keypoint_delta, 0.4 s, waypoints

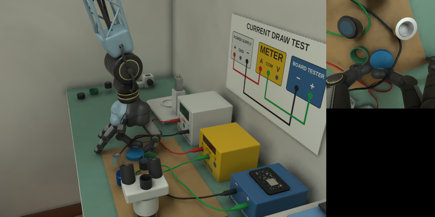R -88 538 803, 7 99 8, -97 5 24, 0, tips 0 -33 168, 30 116 164, 0 -10 151, -30 128 154. Camera 1321, -1 45 89, 100 1 0

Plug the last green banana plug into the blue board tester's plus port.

R487500496499500500499500500t500500500i500509491m500500501r500500500
